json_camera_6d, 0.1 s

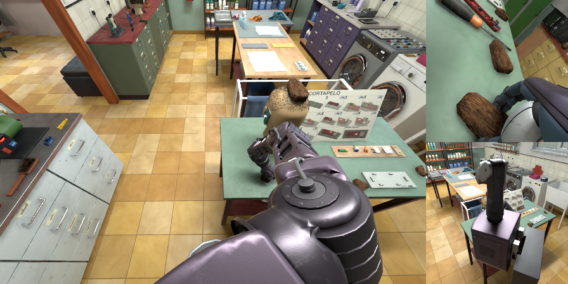R 285 170 841, -1 60 80, 89 37 -27, 36, tips 13 15 104, 20 62 105, 5 64 105, -8 34 53, -18 33 48. Base. Head -35 53. Camera 1650, 0 -60 -80
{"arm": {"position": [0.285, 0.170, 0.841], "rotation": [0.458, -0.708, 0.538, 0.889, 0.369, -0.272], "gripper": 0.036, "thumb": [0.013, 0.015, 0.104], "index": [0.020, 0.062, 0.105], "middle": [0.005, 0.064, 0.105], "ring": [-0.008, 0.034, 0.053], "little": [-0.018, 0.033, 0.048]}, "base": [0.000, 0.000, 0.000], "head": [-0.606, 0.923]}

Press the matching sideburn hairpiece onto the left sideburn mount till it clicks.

{"arm": {"position": [0.285, 0.161, 0.829], "rotation": [0.459, -0.708, 0.537, 0.889, 0.369, -0.272], "gripper": 0.020, "thumb": [0.014, 0.033, 0.100], "index": [0.019, 0.052, 0.103], "middle": [0.005, 0.054, 0.102], "ring": [-0.008, 0.034, 0.051], "little": [-0.018, 0.033, 0.046]}, "base": [0.000, 0.000, 0.000], "head": [-0.606, 0.923]}
